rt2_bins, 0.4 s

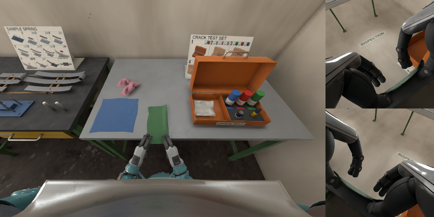R 326 -9 829, 85 36 -39, 37 11 92, 25, tips 15 26 125, 21 66 125, 4 66 125. L 326 70 829, 85 -36 -39, -38 10 -92, 28, tips 15 -25 124, 21 -67 125, 5 -69 125. Base. Head 0 54. Camera 126 0 1399, 58 0 -81, 0 -100 0

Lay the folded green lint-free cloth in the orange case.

0 124 127 130 128 128 128 223 128 131 128 128 124 128 128 125 128 124 128 130 128 128 128 212 128 124 128 128 132 128 128 132 128 128 128 128 128 128
